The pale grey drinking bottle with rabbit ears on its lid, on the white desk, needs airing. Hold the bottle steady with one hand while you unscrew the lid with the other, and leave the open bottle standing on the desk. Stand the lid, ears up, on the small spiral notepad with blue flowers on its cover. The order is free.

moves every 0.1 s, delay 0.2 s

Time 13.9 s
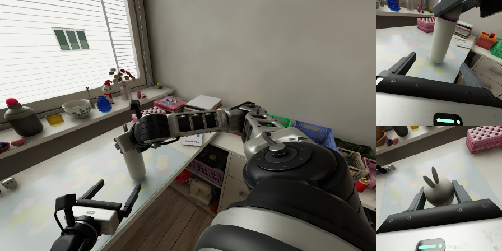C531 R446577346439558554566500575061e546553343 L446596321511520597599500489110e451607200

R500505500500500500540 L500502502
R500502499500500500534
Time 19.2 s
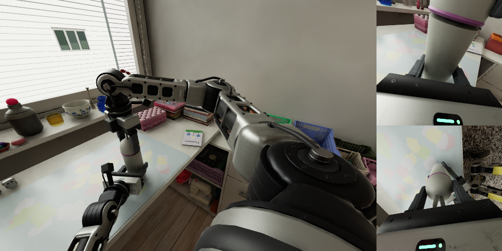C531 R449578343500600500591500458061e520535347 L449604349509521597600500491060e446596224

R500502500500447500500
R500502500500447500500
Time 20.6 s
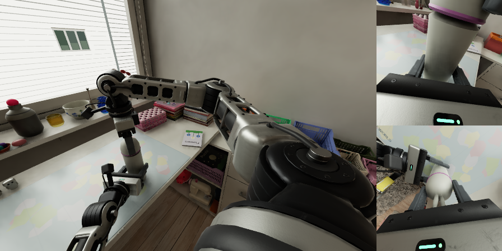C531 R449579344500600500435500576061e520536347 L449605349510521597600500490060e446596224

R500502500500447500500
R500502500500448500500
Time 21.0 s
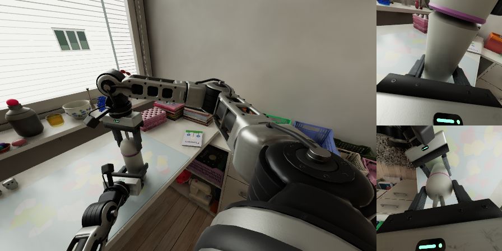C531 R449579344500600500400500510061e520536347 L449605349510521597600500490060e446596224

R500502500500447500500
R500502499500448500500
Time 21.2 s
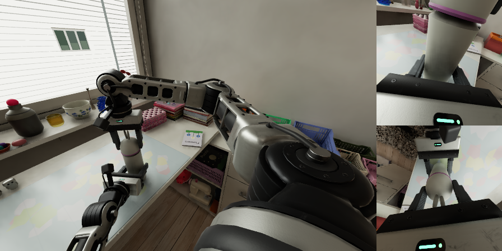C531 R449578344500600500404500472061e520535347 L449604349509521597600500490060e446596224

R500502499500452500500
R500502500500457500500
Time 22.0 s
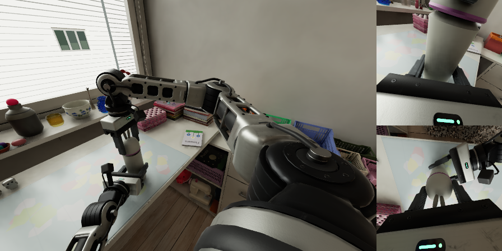C531 R449578343500600500470500405061e520536347 L449604349510521597600500490060e445596224

R500484500
R500489500
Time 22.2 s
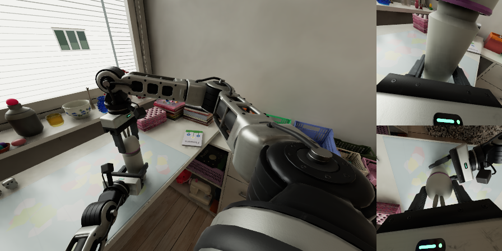C531 R449575343500600500470500405061e520534347 L449604349510521597600500490060e445596224

R500495500
hold
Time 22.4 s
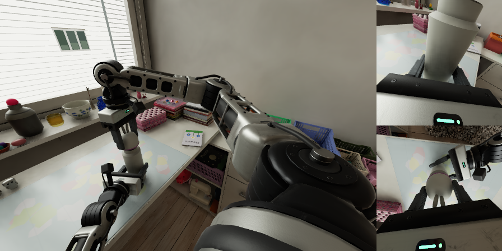C531 R449571343500600500470500405061e519533347 L449604349510521597600500490060e445596224

hold
R503500503500501500500 L500500500500500500535
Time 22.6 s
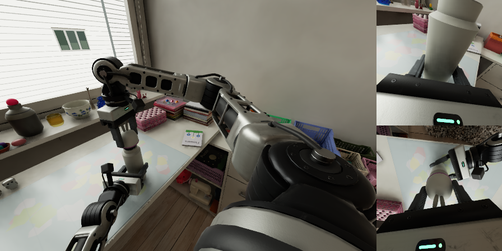C531 R449571343500600500470500405061e519533347 L449604349510521597600500490060e445596224

R507500508500502500500
R513499516500505500500
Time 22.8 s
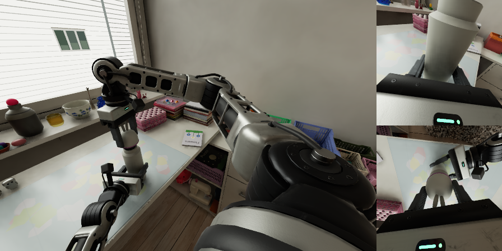C531 R449571344500600500470500405061e520533347 L449604349510521597600500490065e445596224

R518499523500507500500
R525499530500509500500
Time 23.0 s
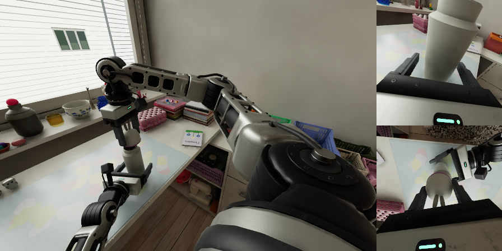C531 R453570348500600500465500406061e522533347 L449604349510521597600500490095e445596224

R530500535500511499500
R532503538500513499500 L500500499
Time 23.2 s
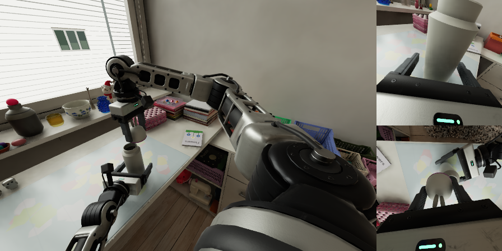C531 R457570353500600500460500408061e527533347 L449604349510521597600500490095e445596224

R531508539500514500500 L500499496500500500503
R530514538501516500500 L499498491
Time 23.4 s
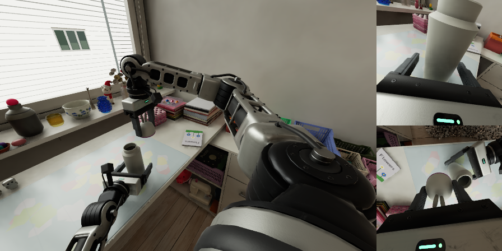C531 R466571363500600500450500414061e532534347 L449604349510521597600500490095e445596223

R530517536501517500500 L499497487500500500506
R530521536500517500500 L498497482
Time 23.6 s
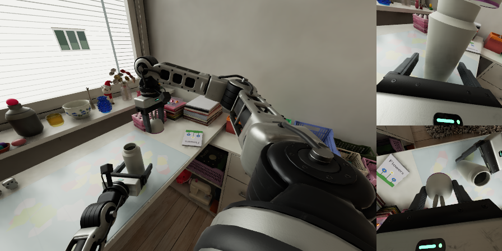C531 R471574369500600500442500419061e537535347 L449604347510521597600500490098e446597222

R529523535500517500500 L498496478500500500504
R529523535501517500500 L498495476
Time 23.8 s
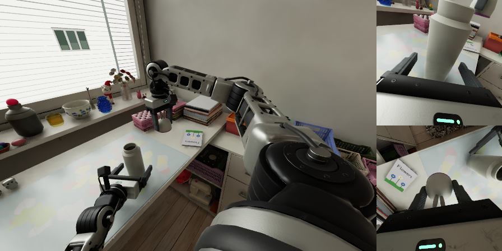C531 R477578377500600500432500427061e541536346 L449603344510521597600500490103e446599218

R528523535501517500500 L498494476500500500503
R529523535500517500500 L498493476
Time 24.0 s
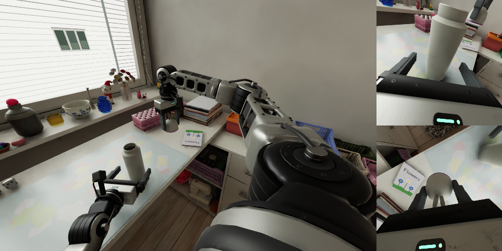C531 R483583385500600500423500436061e543537346 L448602338510521597600500490107e446602214

R528524535500517500500 L497492475
R528523534501517500500e498502501 L497490474
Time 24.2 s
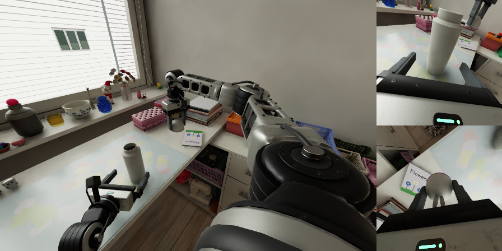C531 R490588392500600499416500446061e544539346 L448600333510521597600500490110e446604209

R528523534501516500500 L498489475
R525522531501515500500 L498488477
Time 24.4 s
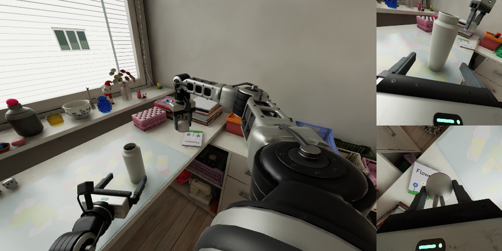C531 R497594401500600500408500461061e544539346 L447597326510521597600500490110e446605204

R522523526500513500500 L498488479
R515524519500509500500 L498490482
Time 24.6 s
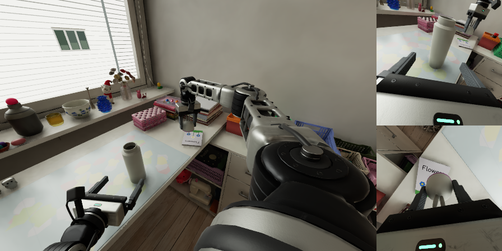C531 R502598407500600500405500469061e541540346 L447595322510521597600500490110e446606200

R509524513501506500500 L499493487
R504519506 L499495491
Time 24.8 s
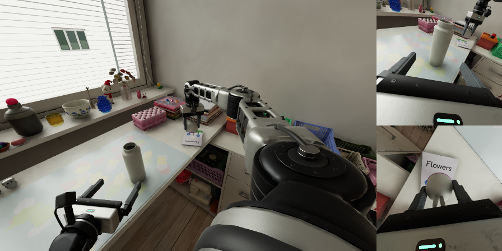C531 R506603411499600499403499476061e537542347 L446593318510521597600500490110e446607197

R501513502 L499497495
R499506500 L500499497
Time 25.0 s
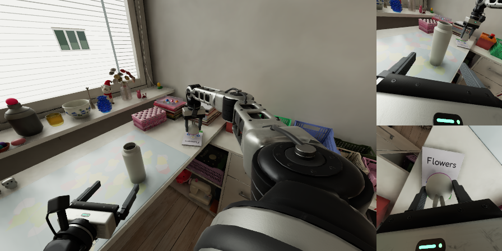C531 R507607412500600500402500478061e535544347 L446592316510521597600500490110e445607196

hold
L500500500
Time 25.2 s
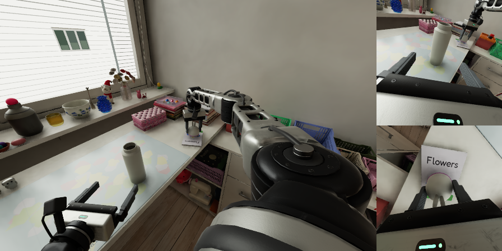C531 R506609412500600500402500478061e535544347 L446592315510521597600500490110e445607195

hold
R500500500
R500503500
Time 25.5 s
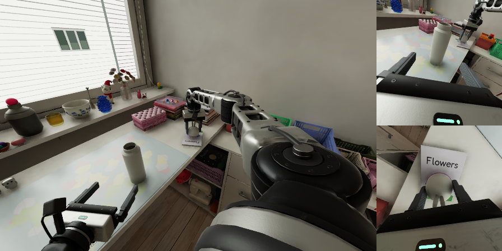C531 R507609413500600500402500478061e535544347 L446592315510521597600500490110e445607195

R499507500
R498510500
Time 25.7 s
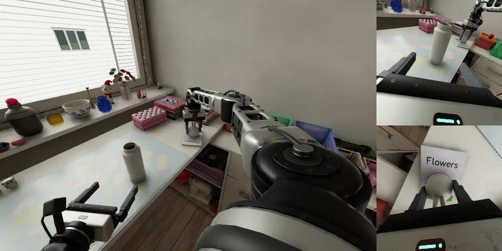C531 R507609413500600500402500478061e535545347 L446592315510521597600500490110e445607195

R499511500
R499510500
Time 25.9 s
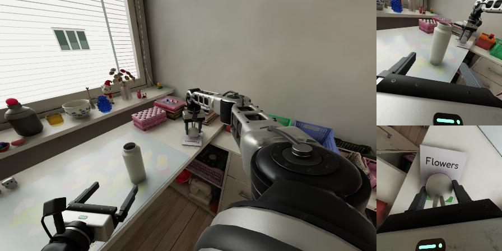C531 R506612413500600500402500478061e534545347 L446592315510521597600500490110e445607195

R499508500500500500533
hold
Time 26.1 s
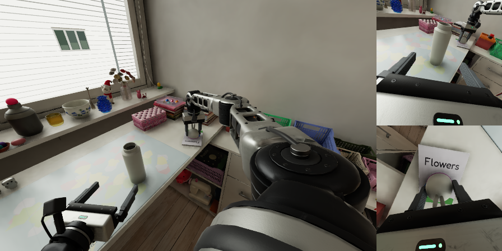C531 R506614413500600500402500478061e533546346 L446592315510521597600500490110e445607195

R500503500
hold
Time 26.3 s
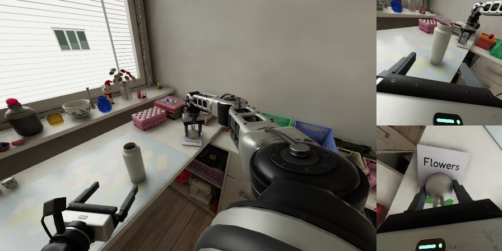C531 R506615413500600500402500478094e532547346 L446592315510521597600500490110e445607195

R500500500
hold
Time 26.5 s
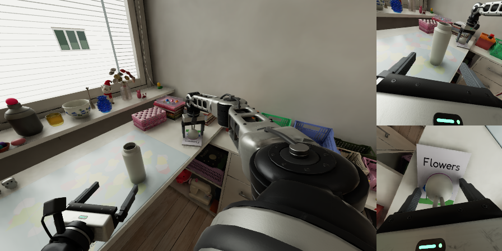C531 R506615413500600500402500478094e532547346 L446592315510521597600500490110e445607195

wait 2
R500495500500500500503
R500489500500500500506
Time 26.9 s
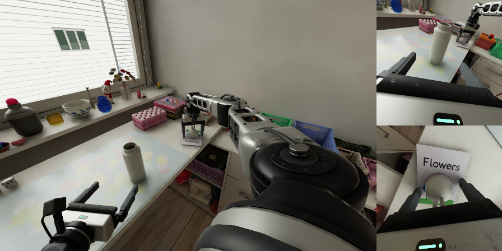C531 R506615413500600500402500478094e532547346 L446592315510521597600500490110e445607195

R500479500
R500470500500500500506
